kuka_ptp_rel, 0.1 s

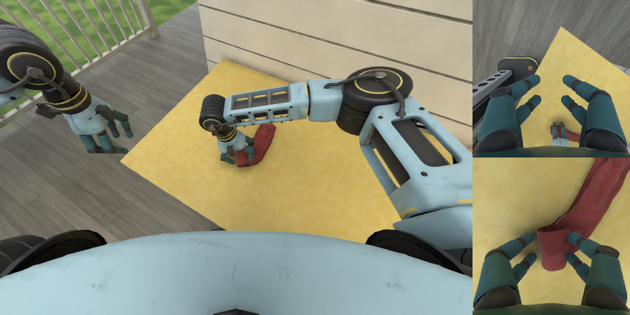R joints 86 6 -106 90 -97 92 -7, 401 -15 825, 1 -31 -95, 5 -95 31, 48, tips 19 -32 131, 19 32 131, -19 32 131, -19 -32 131. L joints 110 83 -103 129 -84 94 46, 362 308 970, 0 0 -100, 100 0 0, 32, tips 18 25 131, 19 -24 131, -19 -24 131, -19 24 131. Torso joints 662. Base. Head 0 62. Camera 117 2 1343, 47 0 -88, 0 -100 0

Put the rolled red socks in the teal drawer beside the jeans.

R: PTP_REL {A1 0.17, A2 -0.41, A3 -0.19, A4 -0.22, A5 -0.18, A6 0.35, A7 0.25}
R: GRIP(41.5)
R: SET_thumb({thumb_x 0.0, thumb_y 5.5, thumb_z 0.0})
R: SET_index({index_x 0.0, index_y -5.0, index_z 0.0})
R: SET_middle({middle_x 0.0, middle_y -5.3, middle_z 0.0})
R: SET_ring({ring_x 0.0, ring_y 5.4, ring_z 0.0})
L: GRIP(32.8)
